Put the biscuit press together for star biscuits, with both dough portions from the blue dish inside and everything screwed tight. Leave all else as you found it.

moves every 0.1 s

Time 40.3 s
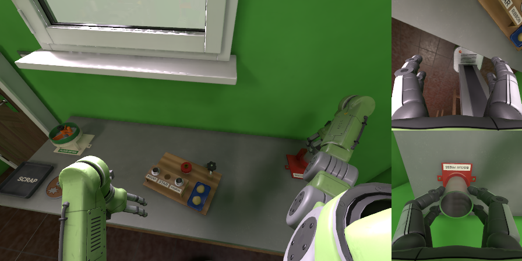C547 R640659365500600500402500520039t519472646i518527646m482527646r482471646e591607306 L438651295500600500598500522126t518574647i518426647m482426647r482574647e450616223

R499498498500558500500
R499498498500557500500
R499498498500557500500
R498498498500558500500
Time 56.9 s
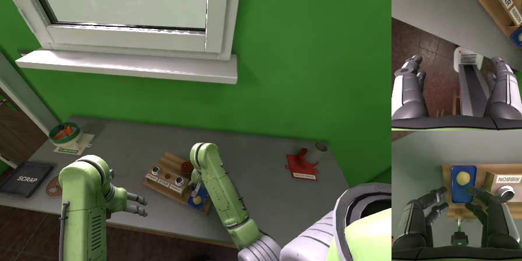C547 R506677325501600500409501541034t519475647i518525647m482525646r482475647e542632260 L439651295500600500598500522126t518574647i518426647m482426647r482574647e450616224

R482515490
R492509495
hold
hold
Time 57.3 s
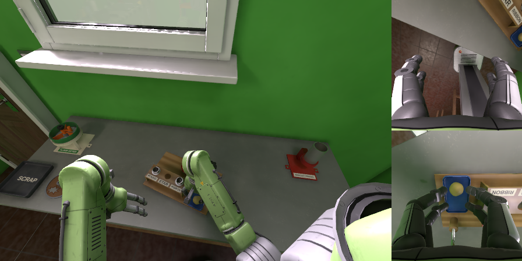C547 R501681323500600500409500541034t519475647i518525647m482525646r482475647e541635259 L439651295500600500598500522126t518574647i518426647m482426647r482574647e450616224

hold
R500499499
hold
R500504499
R501513499
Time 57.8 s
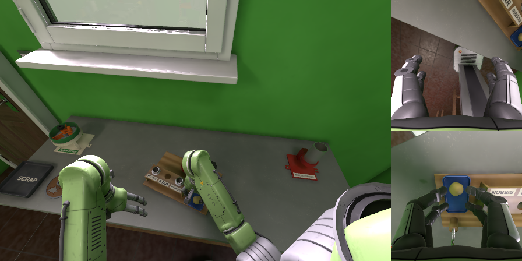C547 R501682323500600500409500541034t519475647i518525647m482525646r482475647e541635259 L439651295500600500598500522126t518574647i518426647m482426647r482574647e450616224

R501519499
R500520500
R500518500t500505500i500495500m500496500r500505500
R501517499
